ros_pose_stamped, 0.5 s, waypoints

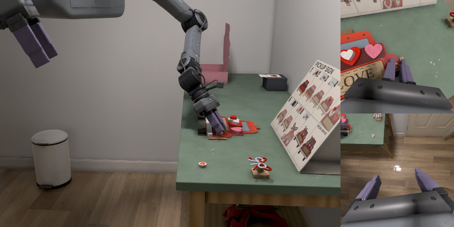R 353 -400 360, 32 30 -90, 70 -71 1, 94. L 423 248 34, 63 2 -77, 4 -100 0, 16. Camera 953 -817 456, -55 78 -30, 82 58 0
right_pose: {position: {x: 0.3528, y: -0.3998, z: 0.3603}, orientation: {x: -0.901, y: -0.372, z: -0.210, w: 0.080}}
right_gripper: {position: 0.0940}
left_pose: {position: {x: 0.4231, y: 0.2478, z: 0.0336}, orientation: {x: -0.941, y: -0.018, z: -0.337, w: 0.004}}
left_gripper: {position: 0.0161}

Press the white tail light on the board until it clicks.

right_pose: {position: {x: 0.3528, y: -0.4007, z: 0.3612}, orientation: {x: -0.900, y: -0.373, z: -0.210, w: 0.080}}
left_pose: {position: {x: 0.4219, y: 0.2477, z: 0.0378}, orientation: {x: -0.944, y: -0.016, z: -0.328, w: 0.006}}
left_gripper: {position: 0.0281}
